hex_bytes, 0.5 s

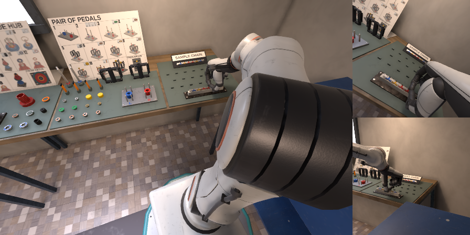R 166 483 578, -6 100 3, -23 -4 97, 0, tips 24 56 152, 28 73 154, 9 63 88, -14 59 79, -31 59 71. Base. Camera 510, -1 78 63, 100 1 0

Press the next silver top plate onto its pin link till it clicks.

7F07F184E800800800FFD8228FF7878227247828007FA80F8028008028027F980A800800800
